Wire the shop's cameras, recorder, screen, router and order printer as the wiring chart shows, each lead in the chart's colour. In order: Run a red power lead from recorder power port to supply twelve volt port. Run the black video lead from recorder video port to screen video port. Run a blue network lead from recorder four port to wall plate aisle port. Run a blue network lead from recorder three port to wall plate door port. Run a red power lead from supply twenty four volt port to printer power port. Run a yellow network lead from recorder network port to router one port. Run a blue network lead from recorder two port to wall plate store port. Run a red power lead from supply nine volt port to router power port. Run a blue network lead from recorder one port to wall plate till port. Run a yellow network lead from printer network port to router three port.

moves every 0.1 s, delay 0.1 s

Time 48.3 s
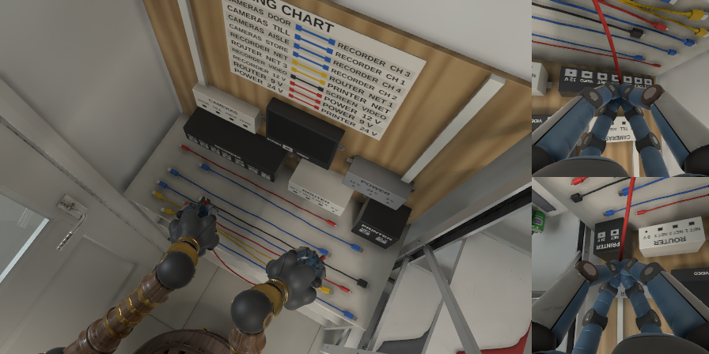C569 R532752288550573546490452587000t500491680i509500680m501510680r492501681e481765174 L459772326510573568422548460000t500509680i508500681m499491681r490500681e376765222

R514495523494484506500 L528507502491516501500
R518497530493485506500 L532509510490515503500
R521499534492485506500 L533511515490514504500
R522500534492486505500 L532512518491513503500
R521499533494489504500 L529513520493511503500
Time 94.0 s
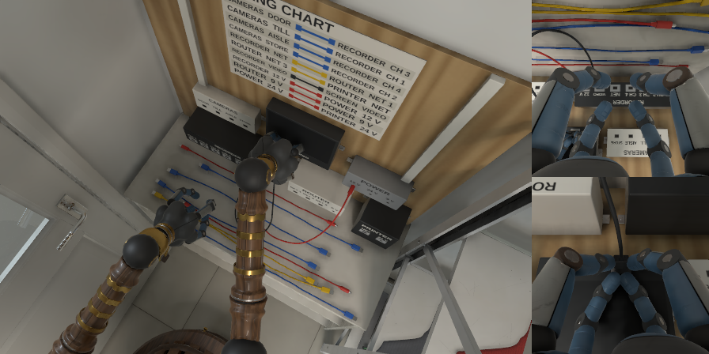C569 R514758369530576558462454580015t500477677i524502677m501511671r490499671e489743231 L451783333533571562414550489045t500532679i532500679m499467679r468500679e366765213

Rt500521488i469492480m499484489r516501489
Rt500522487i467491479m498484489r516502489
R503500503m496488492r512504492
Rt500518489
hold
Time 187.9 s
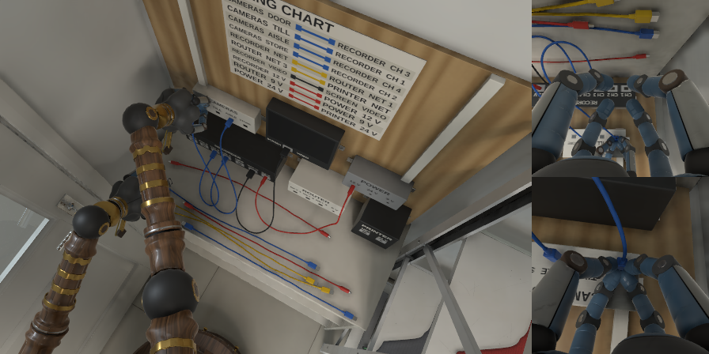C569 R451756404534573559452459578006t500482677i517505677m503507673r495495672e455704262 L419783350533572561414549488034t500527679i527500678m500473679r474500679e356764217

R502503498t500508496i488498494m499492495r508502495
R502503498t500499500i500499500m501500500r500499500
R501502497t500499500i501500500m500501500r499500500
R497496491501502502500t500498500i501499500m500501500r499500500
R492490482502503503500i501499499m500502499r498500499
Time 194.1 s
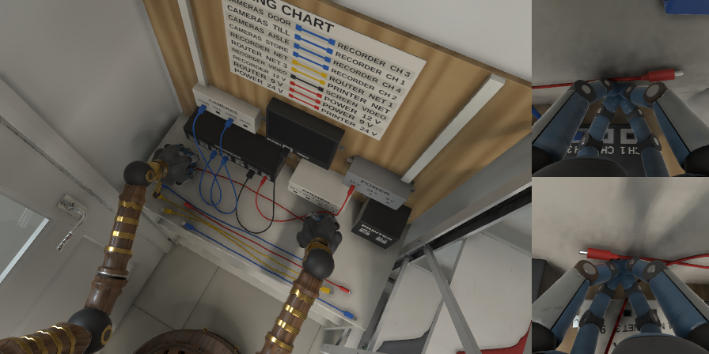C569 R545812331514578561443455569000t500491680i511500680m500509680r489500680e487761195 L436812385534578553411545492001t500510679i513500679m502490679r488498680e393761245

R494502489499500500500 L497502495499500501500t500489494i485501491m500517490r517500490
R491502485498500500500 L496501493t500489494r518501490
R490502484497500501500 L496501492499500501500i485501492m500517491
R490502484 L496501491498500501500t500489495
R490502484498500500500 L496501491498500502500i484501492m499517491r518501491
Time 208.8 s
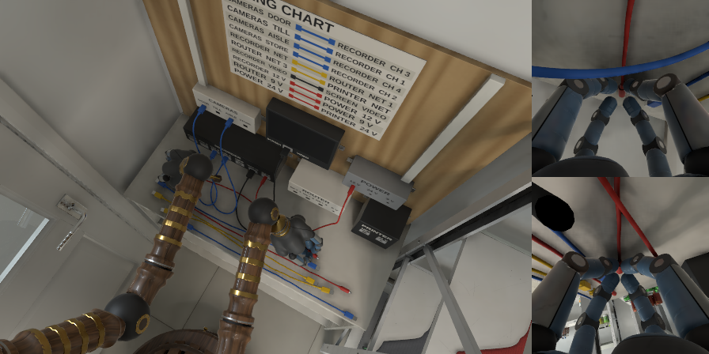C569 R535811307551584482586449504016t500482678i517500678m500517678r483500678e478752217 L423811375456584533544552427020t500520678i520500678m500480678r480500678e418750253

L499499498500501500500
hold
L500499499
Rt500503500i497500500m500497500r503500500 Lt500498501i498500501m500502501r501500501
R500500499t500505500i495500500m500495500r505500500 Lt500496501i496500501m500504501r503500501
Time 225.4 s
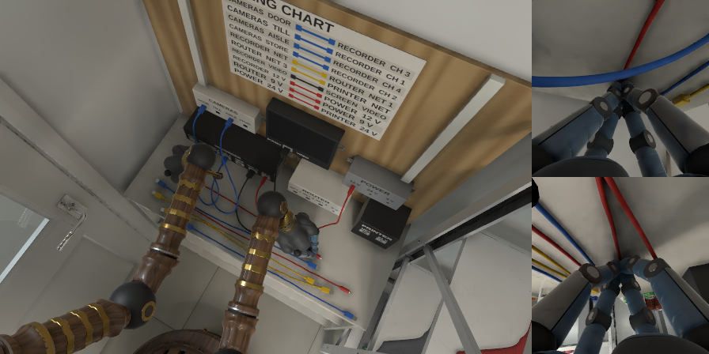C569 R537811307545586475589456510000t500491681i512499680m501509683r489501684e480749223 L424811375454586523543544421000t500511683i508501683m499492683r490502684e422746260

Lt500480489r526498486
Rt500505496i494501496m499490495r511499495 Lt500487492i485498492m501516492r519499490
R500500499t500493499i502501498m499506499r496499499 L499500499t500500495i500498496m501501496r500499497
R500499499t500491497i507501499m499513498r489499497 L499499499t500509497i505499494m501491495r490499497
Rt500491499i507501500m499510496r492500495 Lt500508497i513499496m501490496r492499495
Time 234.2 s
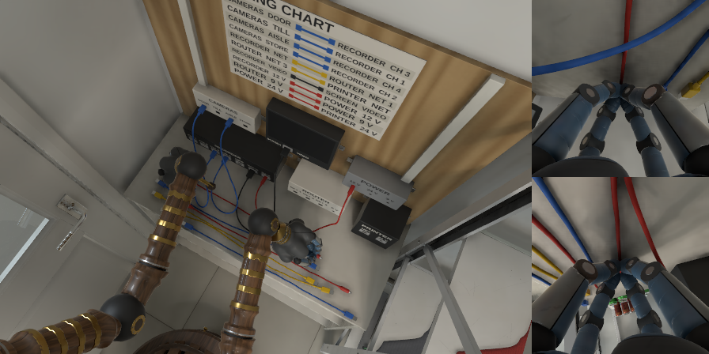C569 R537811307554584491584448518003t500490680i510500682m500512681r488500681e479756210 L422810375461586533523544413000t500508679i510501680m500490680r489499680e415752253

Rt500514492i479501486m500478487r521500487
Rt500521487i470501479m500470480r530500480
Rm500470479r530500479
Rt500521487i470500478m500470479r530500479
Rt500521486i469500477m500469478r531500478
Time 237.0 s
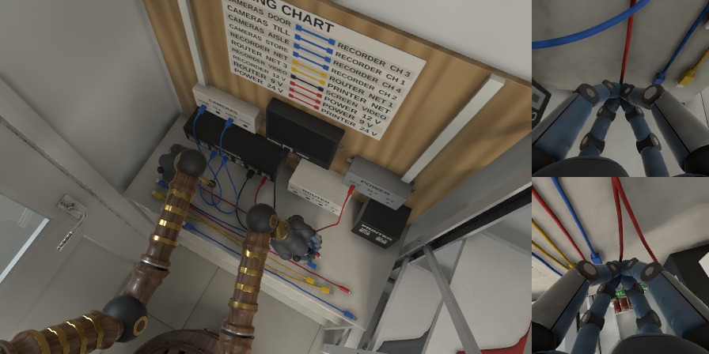C569 R536803307554584491584448518000t500492679i509500680m500510680r490501679e478755211 L424803374461586533523544413000t500508679i510501680m500490680r489499680e417751252

hold
hold
hold
hold
hold
R495492493497500502500 L496492492499500501500
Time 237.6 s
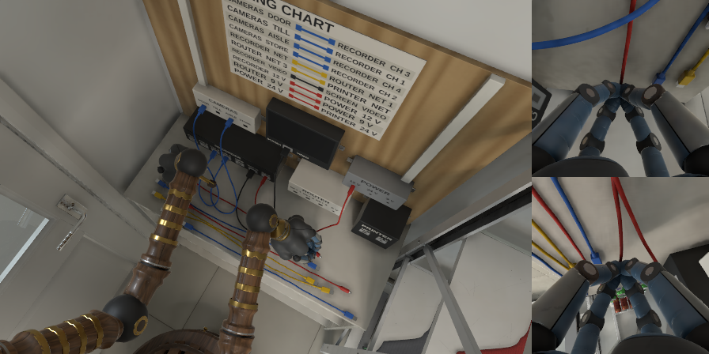C569 R536803307554584491584448518000t500492679i509500680m500510680r490501679e478755211 L424803374461586533523544413000t500508679i510501680m500490680r489499680e417751252

R491485486494500504500 L493484484497500502500
R488480482491498503500 L491479477497502504500t500482489i474499482m500528482r527501482
R486479480489495501500 L490477474498503507500t500479486i470499478m500532478r531501478
R486480481489492498500 L490479473500505509500t500476484i466500475m500536474r535501474
R488481483489490495500 L491481473502507510500t500473481i462500470m500539469r539500470
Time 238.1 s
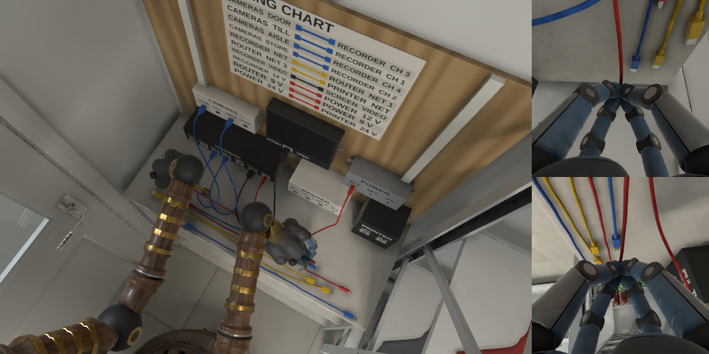C569 R530794299552584482584454530000t500492679i509500680m500510680r490501679e477755211 L420794364456584532516542411000t500508679i509500680m500491680r490500680e413754247

R491480482490489493500 L493482472503508510500t500471478i458500465m500543464r542500465
R496479478491488493500 L497479470503510510500t500468476i455500461m500546460r546500461
R504476473493486493500 L502475466504512509500
R510472469495485493500 L508471463504513507500
R515472467497484494500 L515470462503515505500
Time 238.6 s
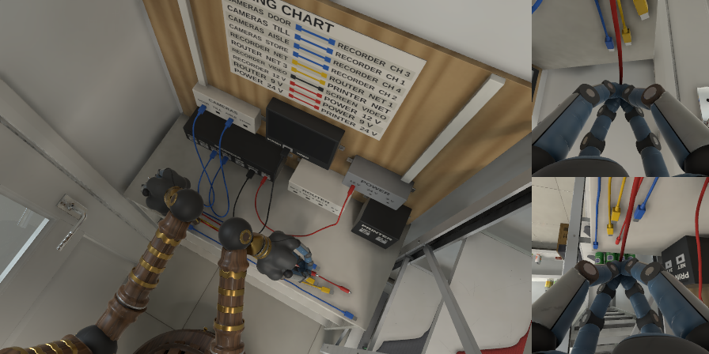C569 R529782287566574485567451556000t500492679i509500680m500510680r490501679e477760200 L418782348451573547490549414000t500508679i509500680m500491680r490499680e397762235

R519474468499484495500 L521471462503516504500
R519480474500484496500 L528474465502516503500
R516487480500483497500 L535477468501516502500
R513493486499483498500 L539481471500516501500
R511496490499484499500 L541484473500517500500
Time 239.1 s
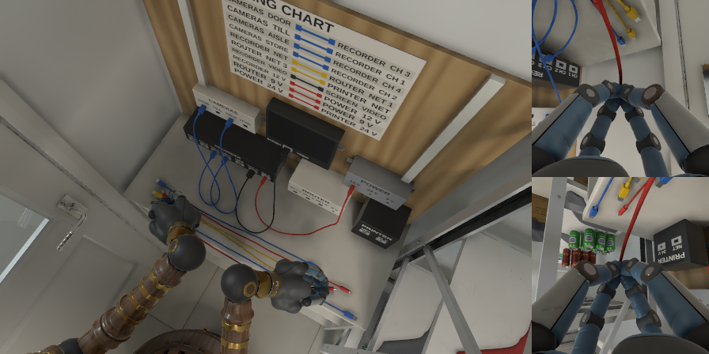C569 R539771274572569507542449575000t500492679i509500680m500510680r490501679e480765177 L434767330465569564462552423000t500508679i509500680m500491680r490499680e385765228

R510498492500484500500 L543485474500517500500
R509499493501484500500 L543485475500516500500t500470478i458500465m500543464r543501465
R512499499501484500500 L546485481499516500500t500473481i461500469m500540468r539501469
R515499505500484500500 L549485487499516499500t500476483i465500473m500536472r536501473
R516500507500484500500 L550486489499516499500t500475482i464500472m500537471r537501472
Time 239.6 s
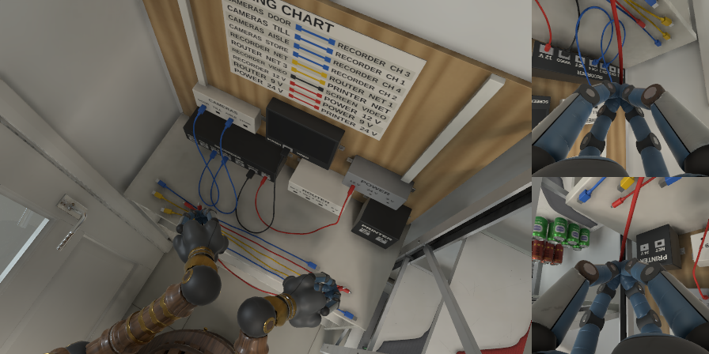C569 R545770273566569528517449584000t500492679i509500680m500510680r490501679e481765161 L460759318486569571440551439000t500508679i509500680m500491680r490499680e389764226

R516501505500483501500 L549487487499516500500t500472480i460500468m500541467r540501468e525495496
R515502501499483502500 L547488484498516500500t500469477i457499463m500544462r544501463e525494495
R515502497499484503500 L545488480497516499500t500468476i455500461m500546460r545501461e524494496
R513505493498484504500 L543490477495515499500
R513507491496484504500e505500497 L541493474494514500500
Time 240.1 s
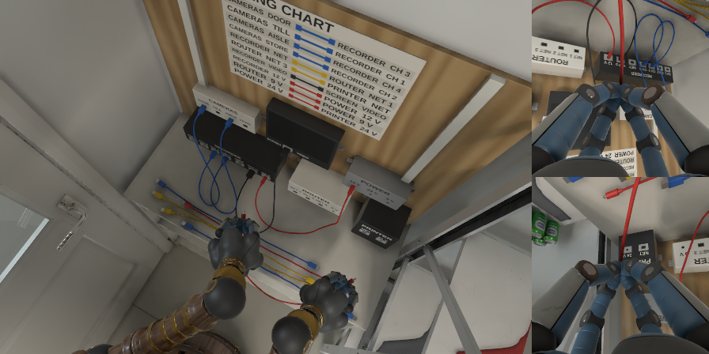C569 R554772275552573545492451587000t500492679i509500680m500510680r490501679e481765156 L488753310507572569424549457000t500508679i509500680m500491680r490499680e403761225

R517509496495485505500 L541494474493513501500
R522511504494485506500 L541496475491513502500
R528514511492485506500 L544498483490512502500
R529515517491486506500 L546499493490511503500
R528516521492489505500 L543500500491510503500
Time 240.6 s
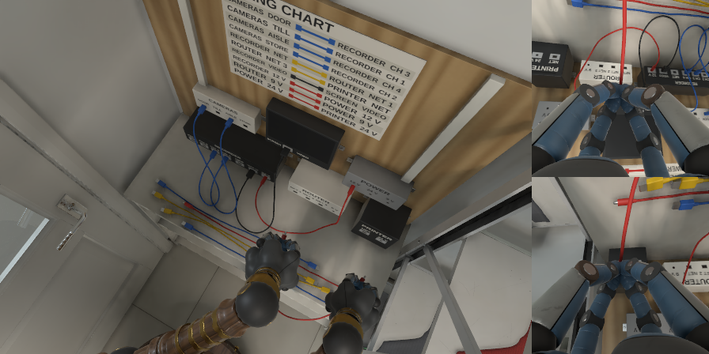C569 R565779277530583548471460587000t500492679i509500680m500510680r490501679e485765167 L513751297519582554414540470000t500508679i509500680m500491680r490499680e420755224

R525518523494491503500 L536501506493508502500
R520518524496494501500 L526502511496505500500
R516518525498497500500 L518502515498503500500
R514518525 L512503518
R513518525 L509504520
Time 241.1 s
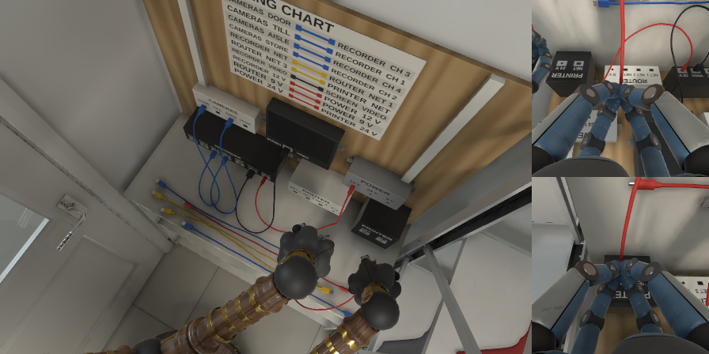C569 R578790291519588544461466586000t500492679i509500680m500510680r490501679e491761192 L531753303521588543409533476000t500508679i509500680m500491680r490499680e436745229

R511516522 L507504519e509493506
R508512517 L506503514
R503506509 L502501507500500499500
Lt500470478i458500465m500543464r543501465
Lt500476483i465500473m500536472r536501473
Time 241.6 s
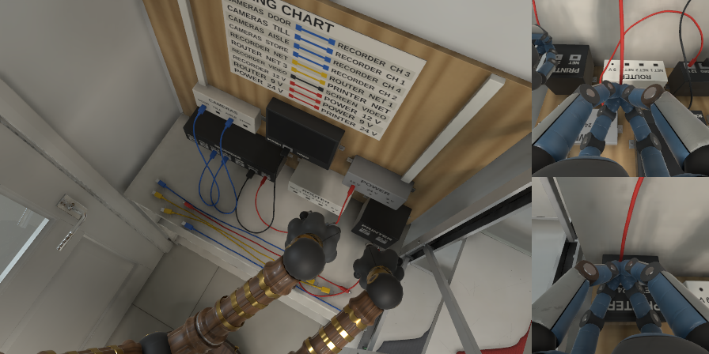C569 R583798300519588544461466586000t500492679i509500680m500510680r490501679e494758201 L535755310521588543409534476000t500508679i509500680m500491680r490499680e441742232

Lt500481488i472500481m500529480r529501481
R499499500 Lt500484490i476500484m500525484r524501484
L499499500
R499499501
L498499500
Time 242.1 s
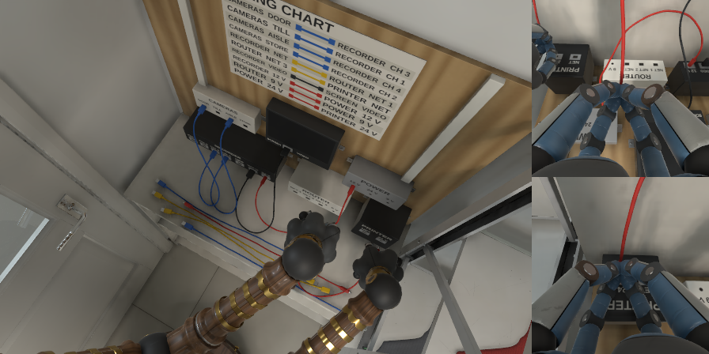C569 R583797300520588544462466586000t500492679i509500680m500510680r490501679e494759201 L535755310521588543409534476000t500508679i509501680m500491680r489500680e440742232

R498499500 L498499500
L498499500
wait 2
R501498504499500501500
R504498508
R504499508499500500500
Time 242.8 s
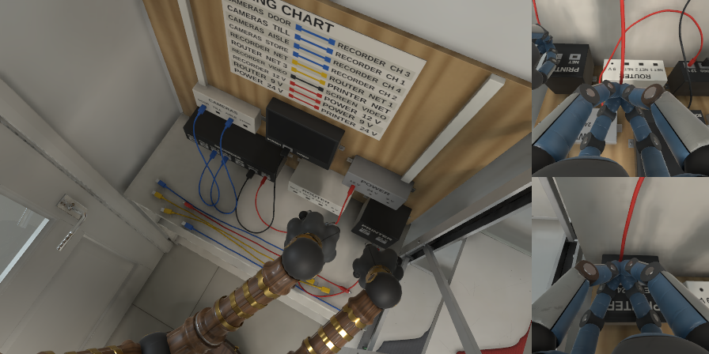C569 R583797301519588543462466586000t500492679i509500680m500510680r490501679e494758202 L534755310521588543409534476000t500508679i509501680m500491680r489500680e440742232

R502499506
R501498504
R501498503500500500500
R500498502
R500499502
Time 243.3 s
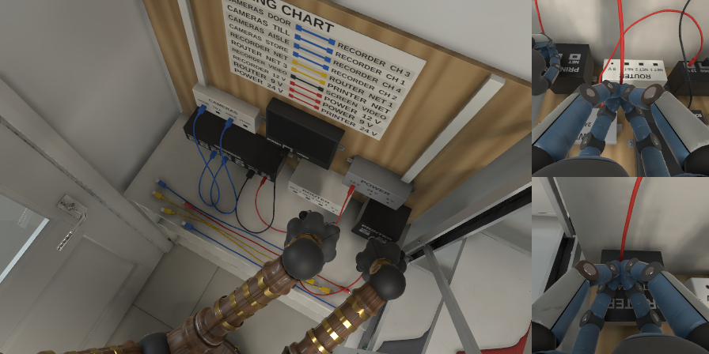C569 R585798305519589542462467586000t500492679i509500680m500510680r490501679e496756206 L534755310521588543409534476000t500508679i509501680m500491680r489500680e440742232

R500499503
R500498503
R500498502
hold
hold
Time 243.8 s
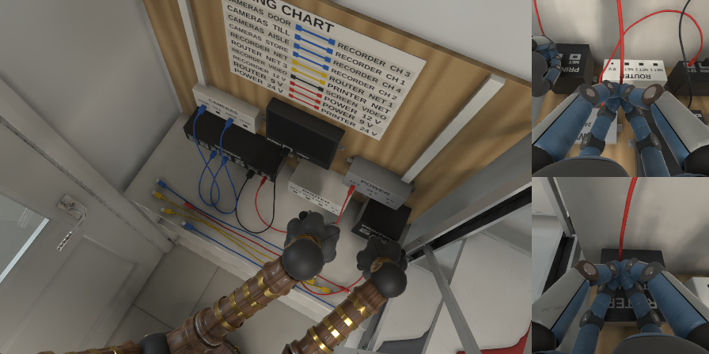C569 R586798306519589542462467586000t500492679i509500680m500509680r490500679e496756207 L534755310521588543409534476000t500508679i509501680m500491680r489500680e440742232

hold
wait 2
R500498503
R500498504
R501498504
R501498504
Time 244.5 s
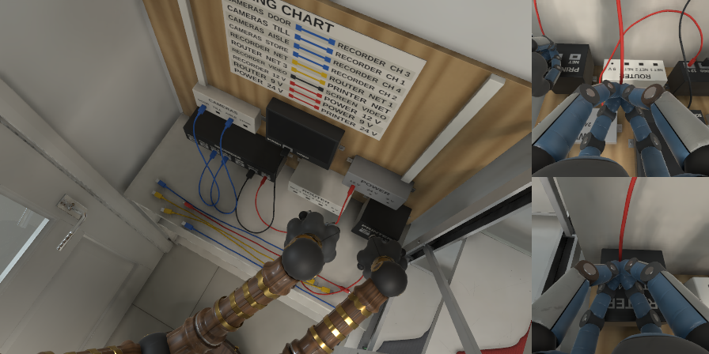C569 R586798306519589542462467587000t500492679i509500680m500509679r490500679e496755208 L534755310521588543409534476000t500508679i509501680m500491680r489500680e440742232

hold
hold
R500498506
R501498507
R502497508
R502497509
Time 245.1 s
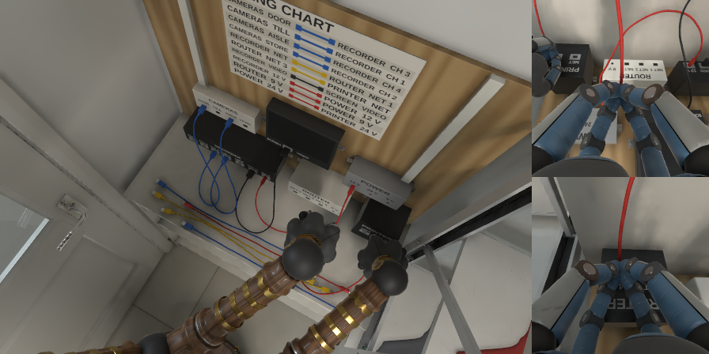C569 R587798306519589541462468587000t500491679i509499680m500509679r491500679e497755209 L534755310521588543409534476000t500508679i509501680m500491680r489500680e440742232

R502497510
R502498508
hold
hold
R502498508
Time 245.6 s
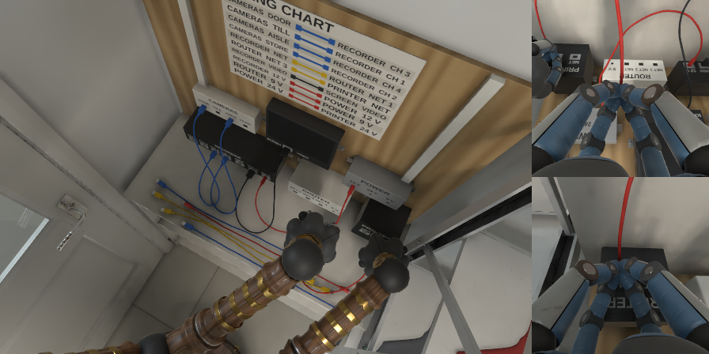C569 R587798307518590541462468587000t500491679i509499680m500509679r491500679e498754210 L534755310522588543409534476000t500508679i509501680m500491680r489500680e440742232

hold
R502498507
R500498504
R498498500i455501461m500457462
R498498500t500522483i467501473m500468474r533500474
Rt500502495i492501490m500492491r508500491
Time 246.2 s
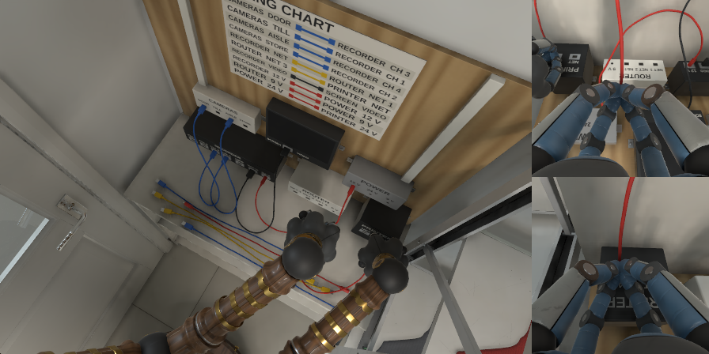C569 R587798307519589541462468587000t500491679i509499680m500509679r490500679e497754209 L534755311521588543409534476000t500508679i509501680m500491680r489500680e440742232

Rt500489499i511501498m500511499r490500499
Rt500487501i513502500m500512501r488500501
Rt500489502i512502502r490500502
Rt500496501i506501502m500506501
Rr494501501
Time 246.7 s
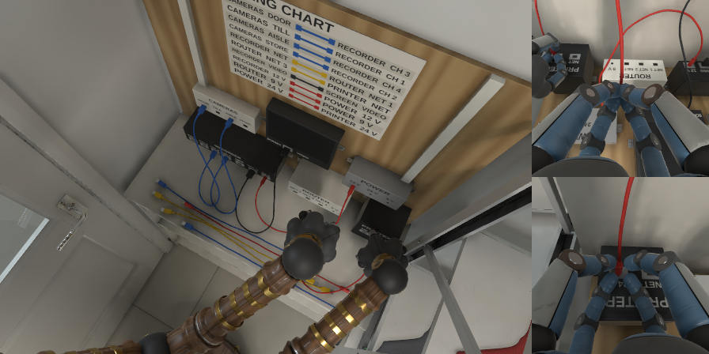C569 R587798307519589542462467586023t500478679i522500679m500520679r482499678e497755209 L534755310521588543409534476000t500508679i509501680m500491680r489500680e440742232

R498498499t500498500i502500500m500503500r492501501
R495494493m500503500r491502502
R491490486500501500500r491502502
R485487479501502499500r497501501
R481486473503503498500r502500500
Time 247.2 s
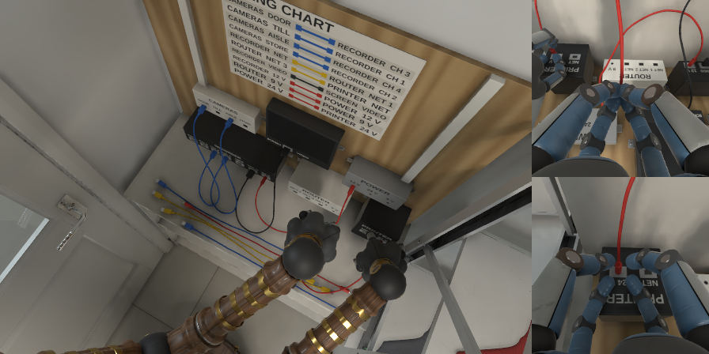C569 R584795303520588542463467587029t500476679i524500679m500524679r473501679e496756206 L534755311521588543409534476000t500508679i509501680m500491680r489500680e440742232

R477488467505502498500
R473489464506501497500 L500498499
R472490463507501497500 L507497495
R471490463507500497500r501499500 L516496490
R472491462507500497500 L526495487500501500500
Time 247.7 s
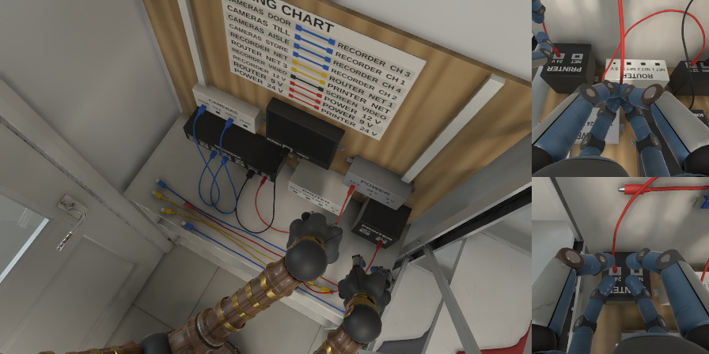C569 R571788285527582551464460584029t500476679i524500679m500524679r475501679e487764179 L537754309521588543409534476000t500508679i509501680m500491680r489500680e441741232

R474491466507501497500 L532494488
R481492479507501497500e495498454 L535494494500501500500t500482489i474499483m500527482r527500482
R489493492506500497500e499497473 L535496503499501500500t500479486i470499478m500532477r532500478
R495495501504500498500 L530500515499501499500t500476483i466499474m500536473r536500473
R498496505503500499500 L523502524t500473481i462499470m500539469r539501469
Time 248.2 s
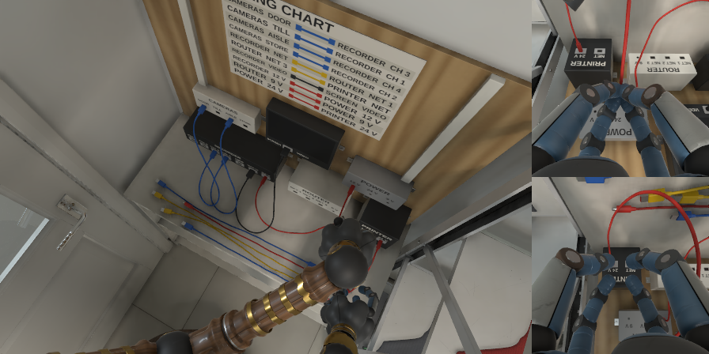C569 R562783273532574559462452579029t500476679i524500679m500524679r476500679e483765151 L556752307521588542408533477000t500508679i509501680m500491680r490499680e453730233

R498497504 L518503528t500471478i459499465m500543464r543501465
L515502529t500468476i455499461m500546460r546501461
L512502524
L509501519
L504500511
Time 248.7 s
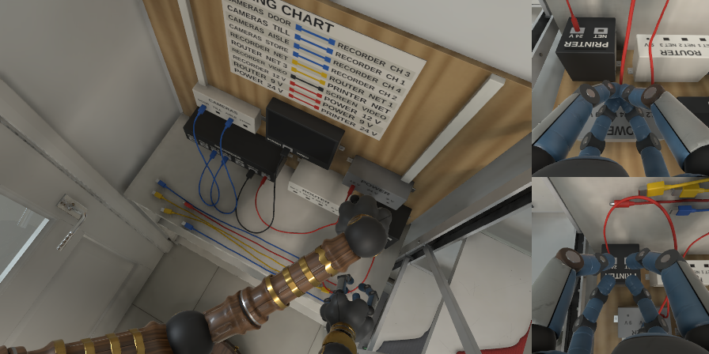C569 R562783275532572561462451578029t500476679i524500679m500524679r476500679e482765150 L566755321521588542409533477000t500508679i509500680m500491680r490499680e461719242

hold
Lt500470478i458500464m500543463r543501464
Lt500476483i465500473m500536472r536501473
Lt500477484i466499475m500535474r535500474
hold
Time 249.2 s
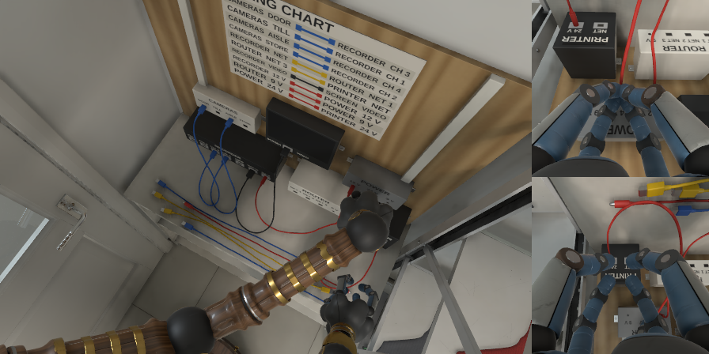C569 R562783274532572561462451578029t500476679i524500679m500524679r476500679e482765150 L567755323522588542409534477000t500508679i509501680m500491680r490500680e462717244

Lt500479486i469499478m500532477r532500477
R498498499 Lt500484490i477499485m500525484r525501484
hold
hold
hold
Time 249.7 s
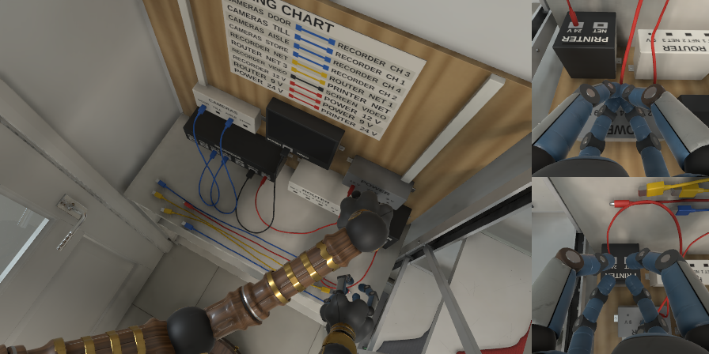C569 R562782274532572561462451578029t500476679i524500679m500524679r476500679e482765150 L567755323522588542409534477000t500508679i509501680m500491680r489500680e462717244

L501499504500501500500
L503498508
L503498509
L502498507500500500500
L501498504
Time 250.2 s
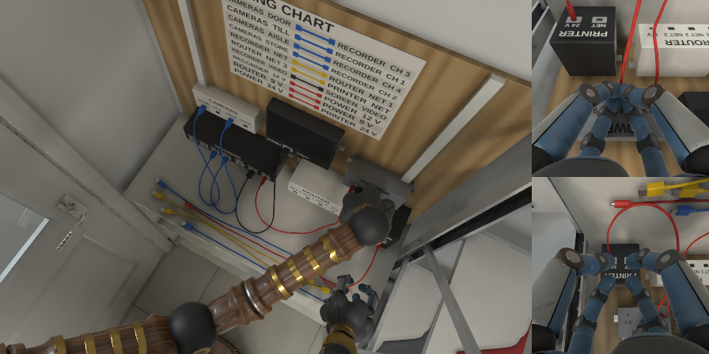C569 R562782274532572561462451578029t500476679i524500679m500524679r476500679e482765150 L568755327522588542408533478000t500508679i509501680m500490680r489500680e463714247

L500499502
L499499502
L500498503t500482489i474499483m500527482r527500482
L501498504t500479486i470499478m500532477r532500477
L501498505t500476483i466499474m500535473r535500473
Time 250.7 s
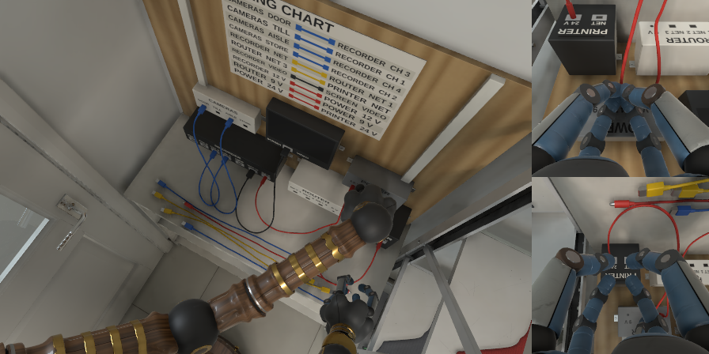C569 R562782274532572561462451578029t500476679i524500679m500524679r476500679e482765150 L569755327522588541408533478000t500509680i509502680m500491680r490500680e464712248

Lt500473481i462498470m500539469r539500469
Lt500470478i458498465m500542465r542500465
Lt500467475i455498460m499545460r545500460
L499498505
Lr545500461
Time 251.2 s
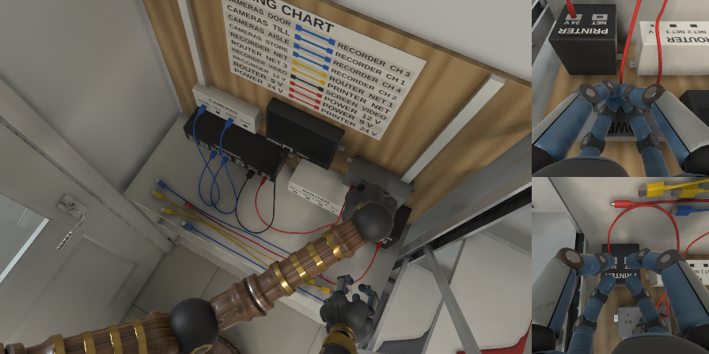C569 R562782274532572561462451578029t500476679i524500679m500524679r476500679e482765150 L569755328522589541408533478000t500509679i510501680m501492680r490500680e464711249

hold
hold
hold
L500499504
L500499505
hold
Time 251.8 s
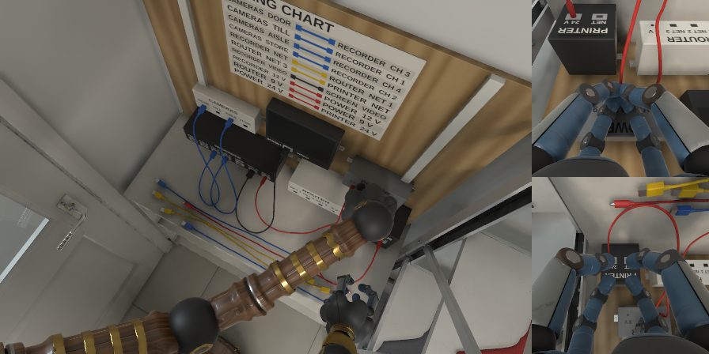C569 R562782274532572561462451578029t500476679i524500679m500524679r476500679e483765150 L570755328522589541408533478000t500509679i510501680m500492680r490500680e464711249

hold
hold
hold
L499498503
L500498505
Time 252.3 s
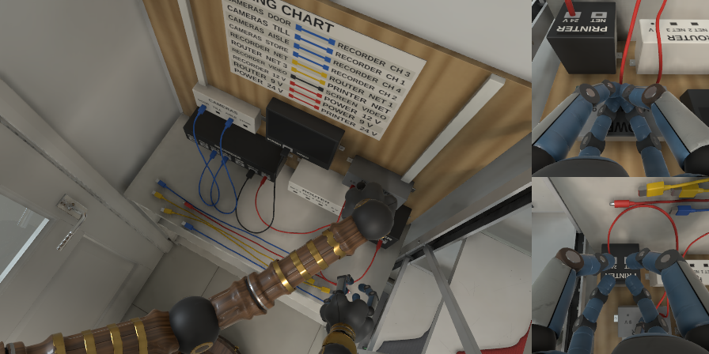C569 R562782274532572561462451578029t500476679i524500679m500524679r476500679e483765150 L570755329522589541408533478000t500509679i510501680m500492680r490500680e464711249

L501498506
L501498507
L501498508
R499500501 L502497509
L502497509
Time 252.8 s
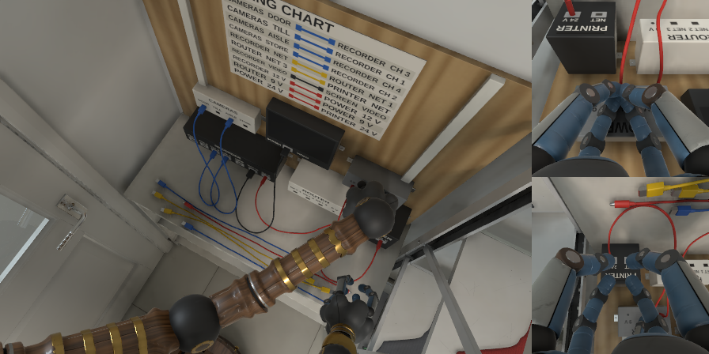C569 R562782274532572561462451578029t500476679i524500679m500524679r476500679e482765150 L570755330521589541408532478000t500509679i510501680m501492680r490500680e465709250

L501499507
L501498507
hold
hold
hold
L499498503e501500496
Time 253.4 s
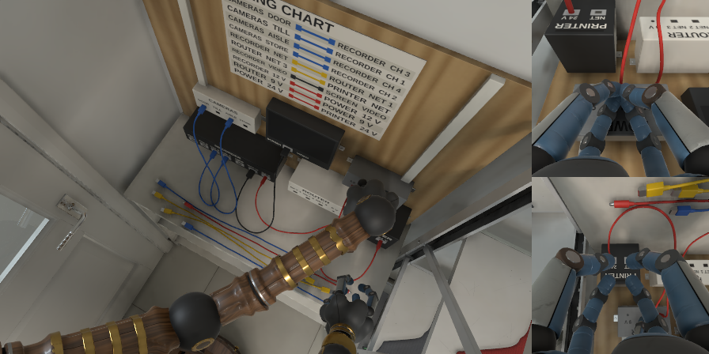C569 R562782274532572561462451578029t500476679i524500679m500524679r476500679e483765150 L571755330521589540408532477000t500509680i510501680m501492679r490500680e466708251

L497498500i455499461m499544462r544500462
L498498499t500477483i466499473m499532473r533500473
Lt500499495i491499490m499508490r509500490
L498498500t500514501i510499498m500489498r490500498
Lt500513500i512499499m500487500r489500500
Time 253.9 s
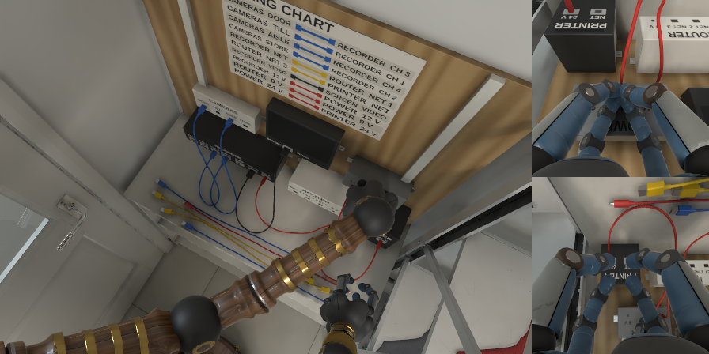C569 R562783275532573561462451578029t500476679i524500679m500524679r476500679e483764150 L570755330522588541408533478000t500510678i510501679m500491678r490500679e465709249

Lt500510502i512498501
Li506499502
Lm499497501r497500501
L497498499t500502500i502500501m499495502r495500501
L493493492t500505500i504500500m499492501r492500501
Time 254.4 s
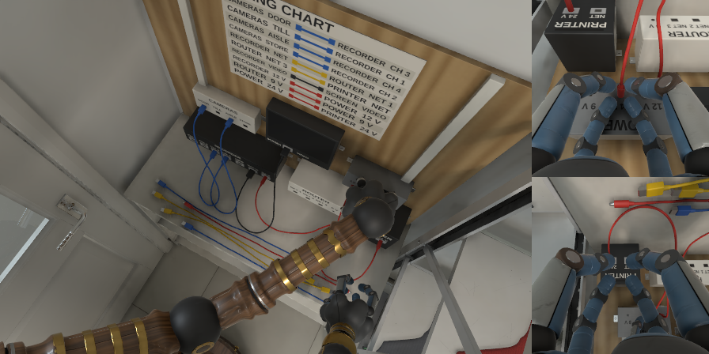C569 R562782274532572561462451578029t500476679i524500679m500524679r476500679e482764150 L570755330522588542408534478023t500522679i523500679m501479678r479500678e465710249

L489489484501500500500m499492501r494500500
L481489477505500498500m500497500r498500500
L474490473509500496500
L467494472511500494500m500501500e467548467
L462497474512500494500e460548468
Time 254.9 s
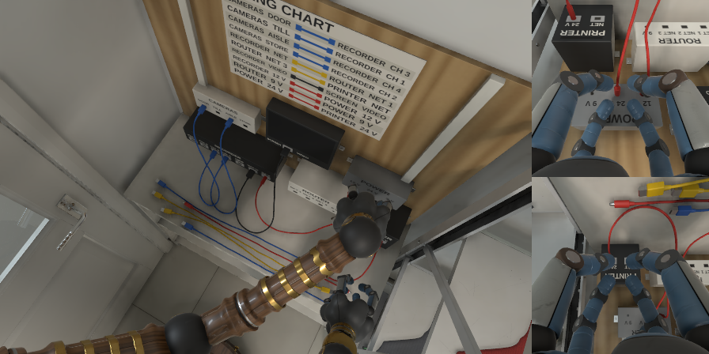C569 R562783274532573561462451578029t500476679i524500679m500524679r476500679e482764150 L563750321525584548410538481035t500527679i526500679m500472679r473500679e458724240

L456501477511500495500
L451503480508500496500
L448504484505500498500
L447505487
L447506487
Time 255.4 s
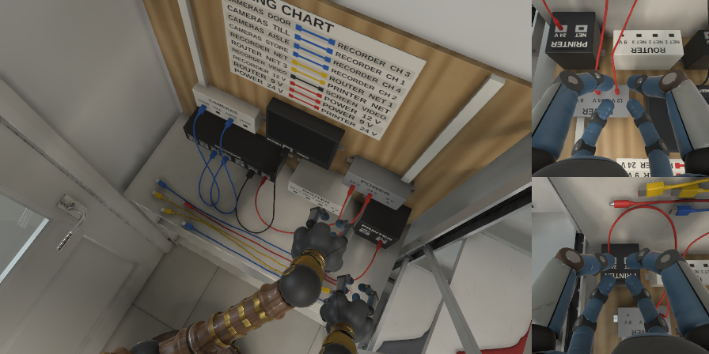C569 R562782275532572561462451578029t500476679i524500679m500524679r476500679e483765150 L539750310533572561414549489035t500527679i527500679m500473679r473500679e432748227

R499499499 L447506488
L447506491
L448507495500498501500
L451508504500497501500
L454508515500496500500
